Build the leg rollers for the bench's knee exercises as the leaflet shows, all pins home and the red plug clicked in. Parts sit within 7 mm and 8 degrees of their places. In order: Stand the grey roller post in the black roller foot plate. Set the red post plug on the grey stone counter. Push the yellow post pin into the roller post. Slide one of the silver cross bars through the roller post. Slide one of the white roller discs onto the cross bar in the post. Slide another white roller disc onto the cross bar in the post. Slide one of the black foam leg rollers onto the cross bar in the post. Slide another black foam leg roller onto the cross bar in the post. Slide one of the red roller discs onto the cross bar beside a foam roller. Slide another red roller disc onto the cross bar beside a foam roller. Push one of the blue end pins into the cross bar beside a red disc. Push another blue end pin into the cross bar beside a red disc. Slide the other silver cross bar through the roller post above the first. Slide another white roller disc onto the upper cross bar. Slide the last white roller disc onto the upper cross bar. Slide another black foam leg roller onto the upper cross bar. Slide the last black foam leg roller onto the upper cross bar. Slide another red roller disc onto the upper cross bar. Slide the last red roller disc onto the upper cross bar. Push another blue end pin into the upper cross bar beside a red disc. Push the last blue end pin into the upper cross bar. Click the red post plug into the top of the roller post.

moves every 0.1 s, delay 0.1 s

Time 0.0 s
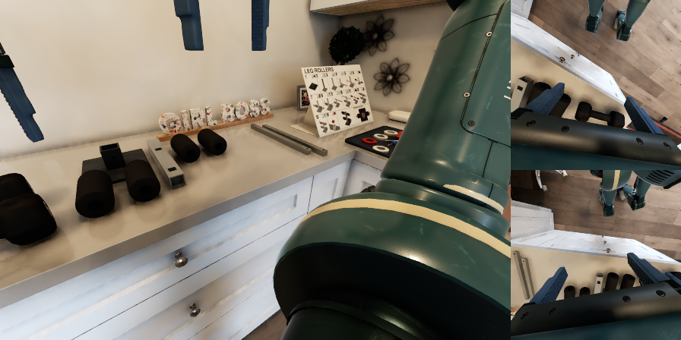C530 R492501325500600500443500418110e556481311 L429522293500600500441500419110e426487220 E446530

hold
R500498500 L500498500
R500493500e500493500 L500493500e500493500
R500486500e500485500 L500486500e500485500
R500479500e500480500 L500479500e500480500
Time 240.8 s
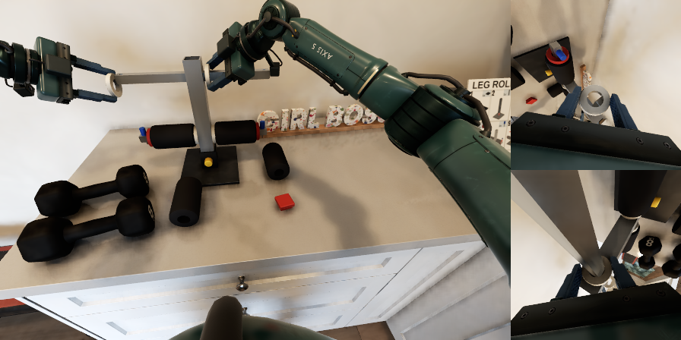C540 R469540387426556538510564424052e561535317 L414543379562547563493424565053e382545275 E493540

hold
hold
hold
R503500501
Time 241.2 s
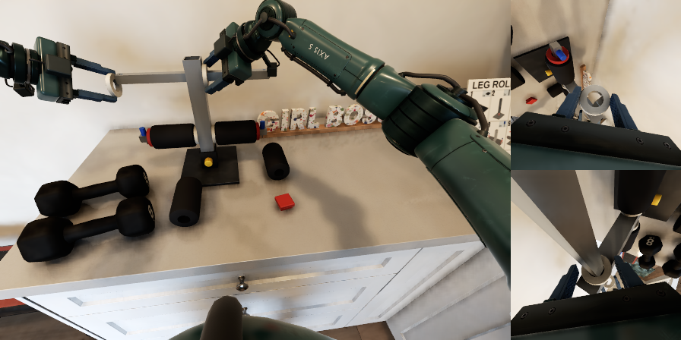C540 R468540387426556538510564424066e560535317 L414543379562547563493424565053e382545275 E493540

R516500502 L498500500
R531500504 L497499500
R545500506 L497498501
R553500507 L497497501
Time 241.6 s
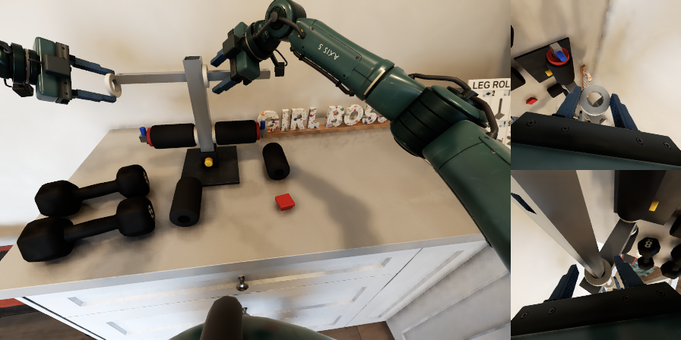C540 R474540388426556538509564424066e565536317 L413543379562547563492424565053e382545275 E493540

R558500507 L497497502
R558500506 L498497503
R554505501 L499497503
R547510495 L498496503
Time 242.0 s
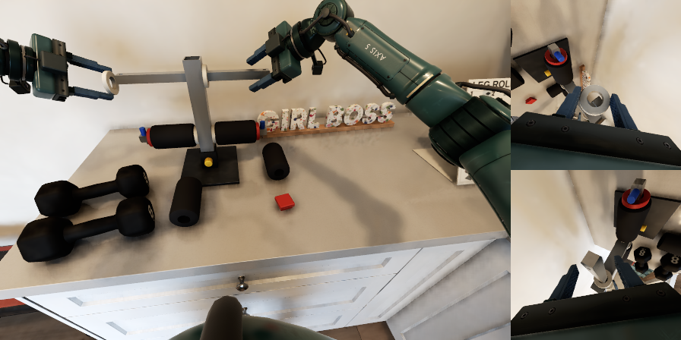C540 R498539391426555538509565424066e580538314 L412542380562547563493424565053e382544276 E493540

R530514488 L498496503
R512515483499499500500 L499497502
R501511488 L499499501
R499504496
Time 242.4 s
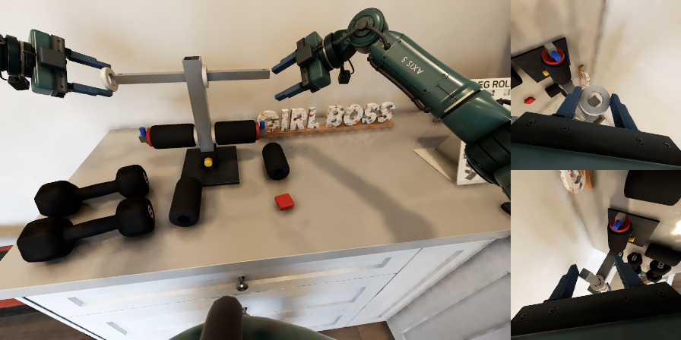C540 R511545386426556538510564424066e592543309 L412540381562547563493424564053e383543277 E493540

hold
L500500500
hold
R498499499 L502500501
R495499499 L505499501500500499500
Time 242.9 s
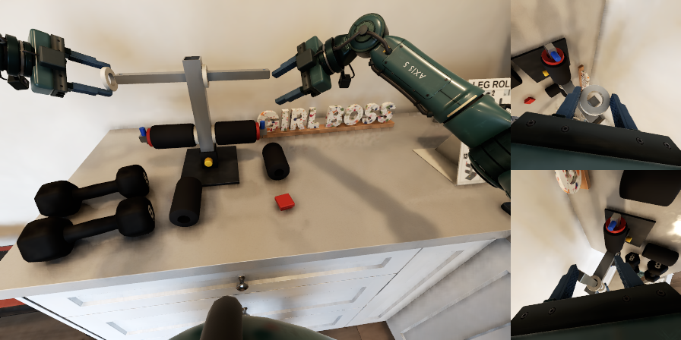C540 R511546385426556537510564424066e593544308 L412540381562547563493424565053e384543277 E493540

R494499500 L506499502
L506500502
R499500500 L505500501
L505500500
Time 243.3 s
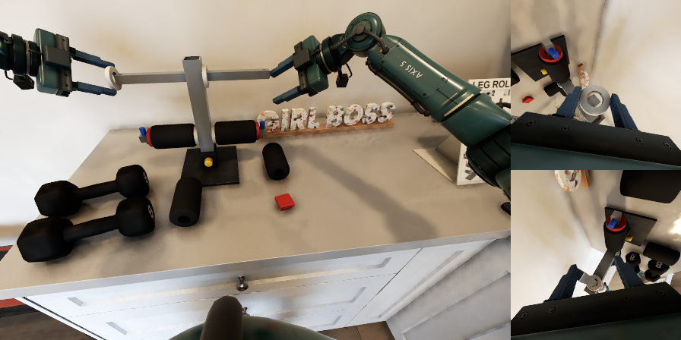C540 R510545385426556537510564424066e592543309 L414540382562547563492424565053e384543278 E493540

L505500501
L506500501
L506500501
L503500500
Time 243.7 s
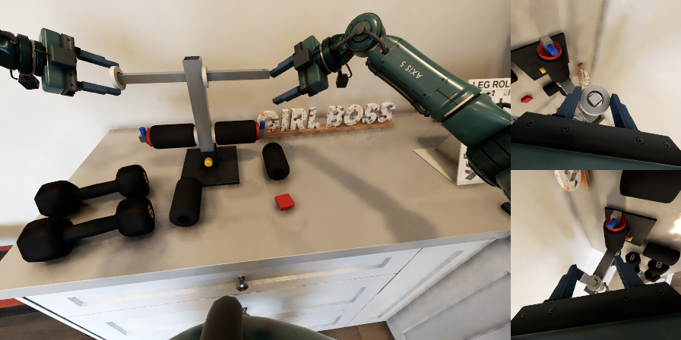C540 R510545385426556537510564424066e592543309 L417540382562547563492424565053e384543278 E493540

hold
L500500500
hold
L501500500
L507501501
R499500500 L514501502
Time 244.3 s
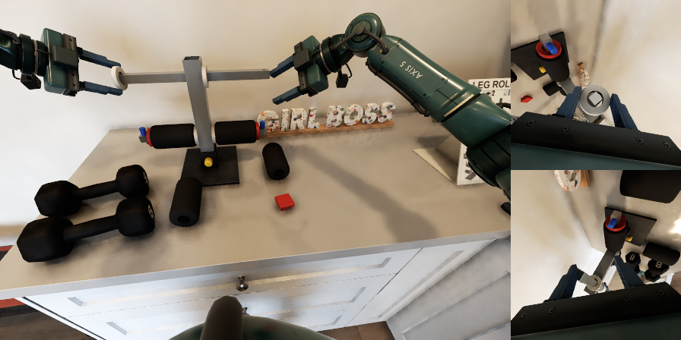C540 R510545385426556537510564424066e592544309 L417540382562547563492424565053e384543278 E493540

R499501500 L524501503
L532500504500500501500
L540500505
L544500506
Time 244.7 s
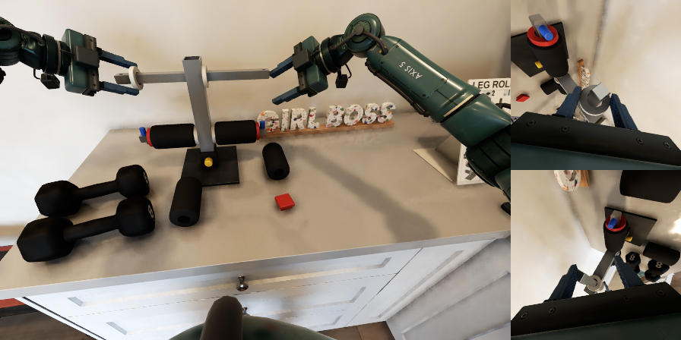C540 R509546385426556537510564424066e592544309 L429540384561547563492424565053e386544280 E493540

L546501506
L546500506
L539500505
L527500504
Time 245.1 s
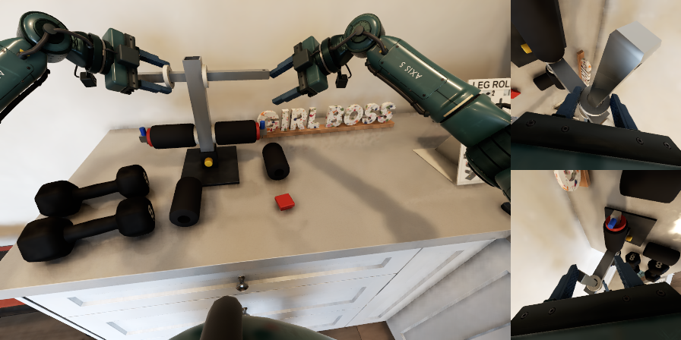C540 R509546385426556537510564424066e592544309 L449540387561547563492424565053e393543286 E493540

L517500502
L512500502
L507500501
L503501501
